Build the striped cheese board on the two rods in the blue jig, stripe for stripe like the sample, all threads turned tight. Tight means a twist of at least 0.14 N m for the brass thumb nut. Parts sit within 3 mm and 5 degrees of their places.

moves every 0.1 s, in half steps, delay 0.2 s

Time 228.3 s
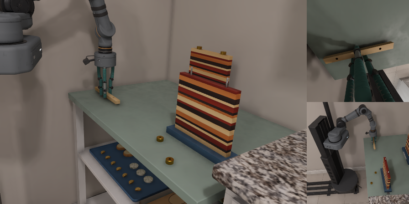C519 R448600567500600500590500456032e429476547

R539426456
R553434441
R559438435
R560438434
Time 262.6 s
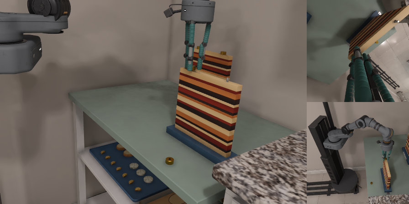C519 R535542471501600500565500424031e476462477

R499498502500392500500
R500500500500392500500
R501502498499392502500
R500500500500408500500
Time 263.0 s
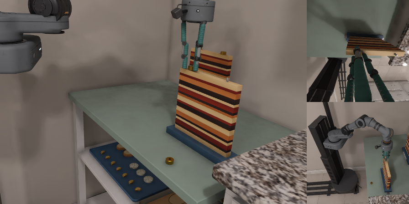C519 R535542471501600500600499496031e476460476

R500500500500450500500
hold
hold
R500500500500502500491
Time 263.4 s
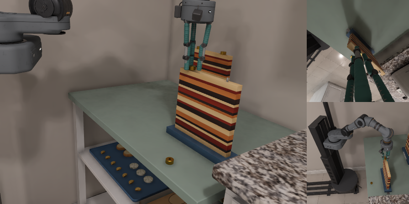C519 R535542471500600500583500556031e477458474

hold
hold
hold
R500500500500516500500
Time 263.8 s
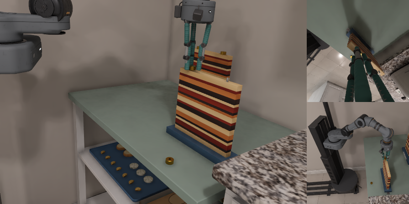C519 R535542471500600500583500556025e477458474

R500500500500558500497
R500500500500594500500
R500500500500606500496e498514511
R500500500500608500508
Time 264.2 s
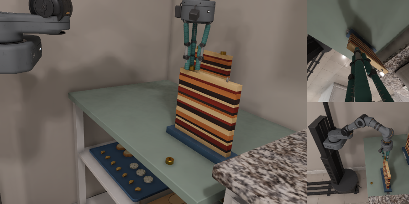C519 R535542471500600500592500539023e477458475

R500500500500606500500
R500500500500606500500
R500500500500608500500
R500500500500608500500e498516508
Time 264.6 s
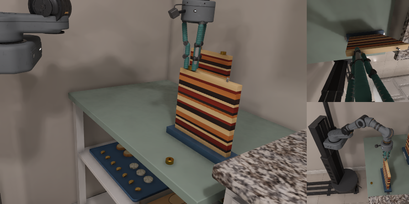C519 R535542471500600500592500460023e476461477

R500500500500606500500
R500500500498606499500
R500500500498606499500
R500500500501606498500
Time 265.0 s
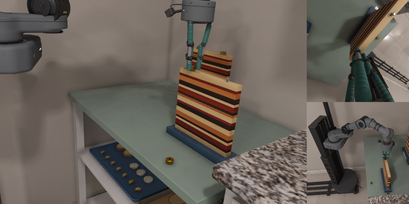C519 R535542471500600500533500406023e476464478

R500500500501608498500e500518504
R500500500500608500500
R500500500500606500500
R500500500500606500500
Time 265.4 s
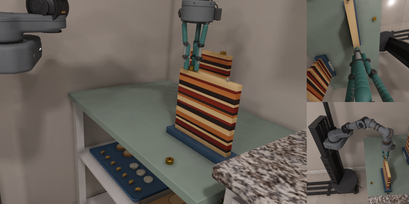C519 R535542471501600500453500411023e476467479

R500500500500608500500
R500500500498608499500e503526507
R500500500498606499500
R500500500500606500500
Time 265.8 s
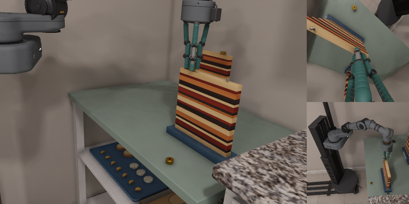C519 R535542471500600500404500474023e476470480

R500500500500608500500
R500500500500608500500
R500500500500606500500
R500500500500606500500
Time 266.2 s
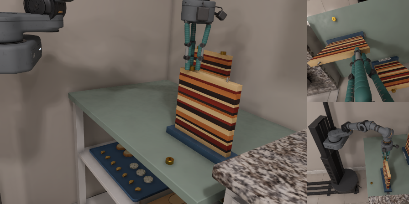C519 R535542471500600500415500553023e477475480

R500500500500606500500e507526500
R500500500500590500500
R500500500498548499500
R501500498500514500500
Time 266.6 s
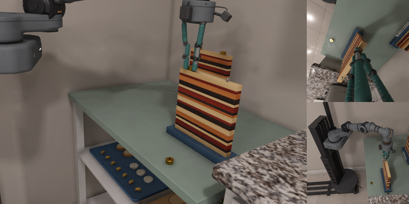C519 R535542471500600501480499598023e478480480

hold
hold
R500500500500500500510
R500500500498500499508
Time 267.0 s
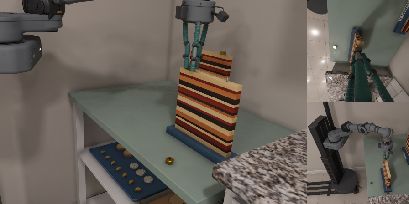C519 R535542471500600501502499600023e478481480

hold
hold
R500500500502482501500
R500500500502440501500
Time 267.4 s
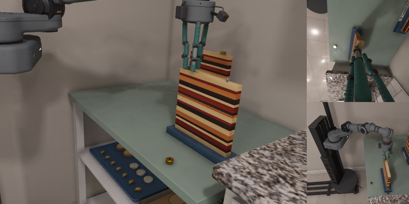C519 R535542471501600500502500600031e478481481

R501500498500406500500
R500500500500394500500
R499500502500394500500
R500500500500394500500e494488501
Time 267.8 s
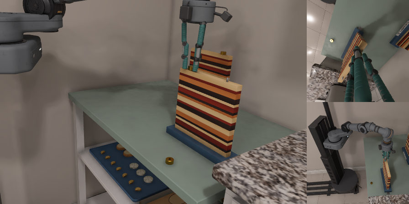C519 R535542471500600500462500592031e478478480

R500500500500394500500
R500500500500394500500
R500500500501392498500
R500500500501392498500
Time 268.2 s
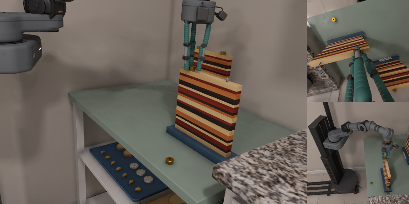C519 R535542471500600500407500536031e477475480

R500498500500394500500
R500500500500394500500
R500500500502394501500e501488494
R500500500500394500500
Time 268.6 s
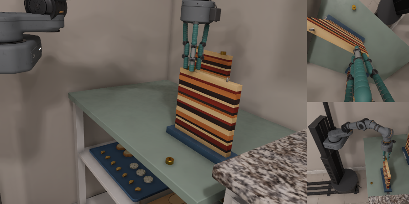C519 R535542471501600500410501456031e476469480

R500500500500394500500
R499500502500392500500
R501500498500392500500
R500500500500394500500
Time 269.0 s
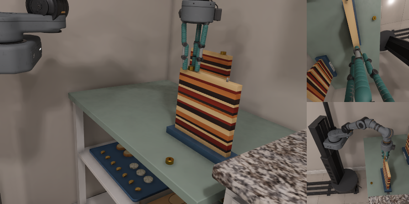C519 R535542471500600500470500404031e476466479

R500498500502394501500e504494493
R500500500500392500500
R500500500500392500500
R499500502500394500500
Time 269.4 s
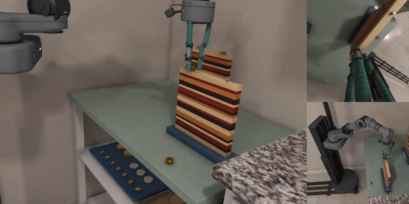C519 R535542471500600501550500413031e476463478

R501500498500394500500
R500500500500394500500
R500500500500394500500
R500500500500394500500
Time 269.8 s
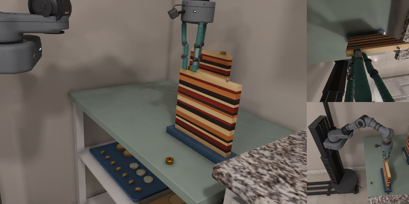C519 R535542471500600500597500477031e477460476

R500500500500410500500e502498497
R498500499500452500500
R499500502500486500500
hold
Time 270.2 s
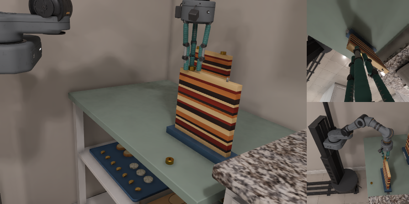C519 R535542471500600500586500551031e477458475

R501500498500500500491
hold
hold
hold
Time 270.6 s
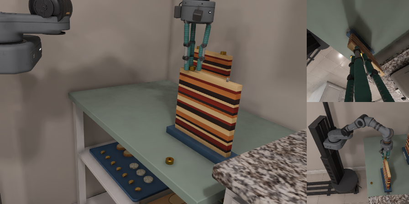C519 R535542471500600500582500557031e477458475

R499500502500518500500
R499500502500560500497
R499500502500596500500
R499500502500608500496
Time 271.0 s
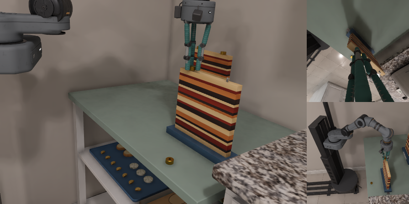C519 R535542471501600500585499552023e477458475

R499500502502608501508
R499500502502608501500
R499500502500610500500e503518511
R499500502500610500500
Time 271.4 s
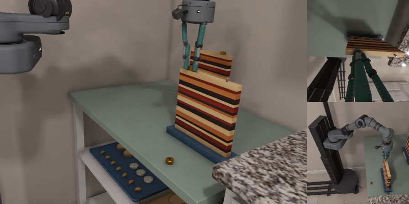C519 R535542471500600500598500478023e476460476

R499500502500608500500
R500500500500608500500
R500500500500608500500
R500500500500608500500
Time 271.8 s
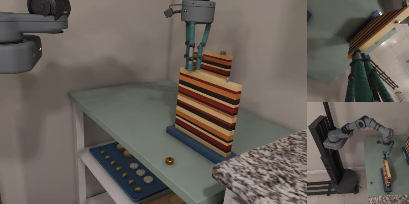C519 R535542471500600500549500413023e476463478

R502500501500610500500e500522507
R500500500500610500500
R500500500500608500500
R500500500500608500500
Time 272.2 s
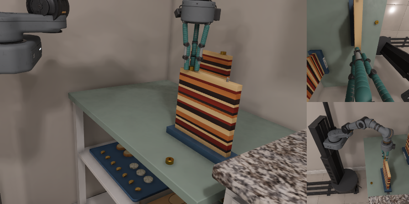C519 R535542471500600501468501405023e476466479

R500500500500610500500
R500500500500610500500e500524504
R501500498500608500500
R501500498497608501500
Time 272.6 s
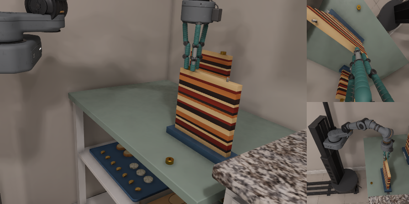C519 R535542471500600501409501460023e476470480

R501500498497608501500
R501500498500608500500
R501502498500610500500
R500500500500486500500
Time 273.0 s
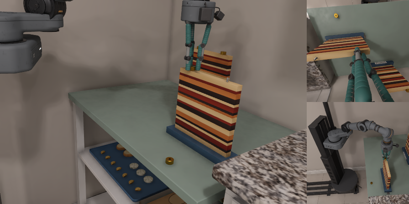C519 R535542471500600500408500540023e477474480

hold
hold
hold
hold
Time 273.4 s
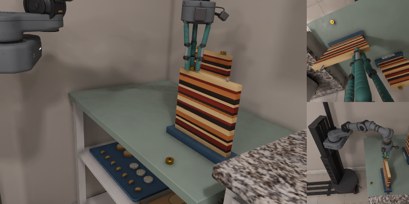C519 R535542471500600500415500553023e477474480

R501500503500500500492
hold
hold
hold
R499500502500502500500
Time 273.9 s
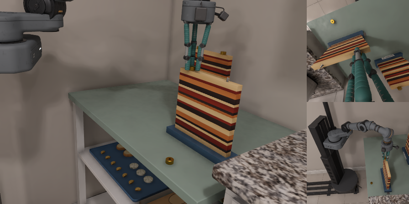C519 R535542471500600500415500553023e477474480

R499500502500512500500
R499500502500522500500
R499500502500518500500
hold
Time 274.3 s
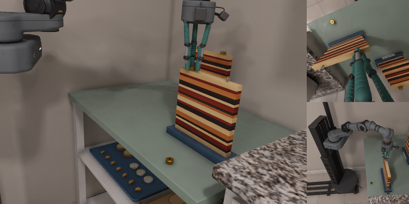C519 R535542471500600500417500556022e477475480

R499500502500502500500
hold
R499500502500502500500
R499500502500518500500
